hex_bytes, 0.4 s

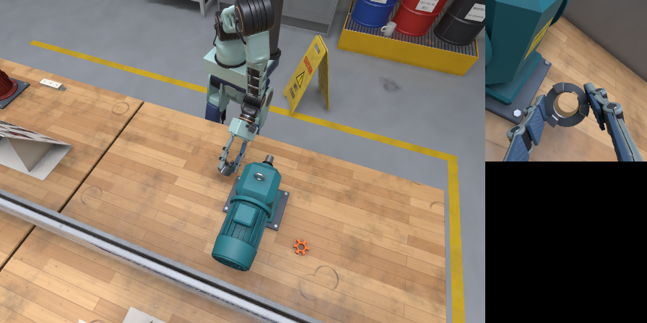R -54 911 534, -37 54 -75, -73 -67 -12, 57. Base. Camera 1018, 0 86 52, 100 0 0

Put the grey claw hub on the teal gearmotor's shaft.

8185153E4574ADA7D1AD0800800800
